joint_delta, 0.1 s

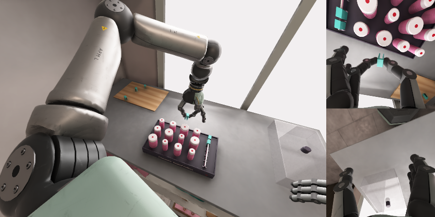R joints 129 48 -124 122 -74 20 69, 453 -253 149, 0 0 -100, 0 100 0, 126, tips 0 -75 145, 23 74 147, 0 74 147, -23 74 147. L joints 122 34 -127 99 -74 28 94, 524 242 132, -12 4 -99, -57 81 10, 8, tips 0 13 145, 23 -78 145, 0 -12 146, -23 -78 145. Torso joints 638. Base. Head 40 44. Camera 118 53 589, 55 47 -69, 65 -76 0

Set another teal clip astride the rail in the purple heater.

R501500500500500501500500 L504439515502509542505492t500486494i500500500m500521490r500499500
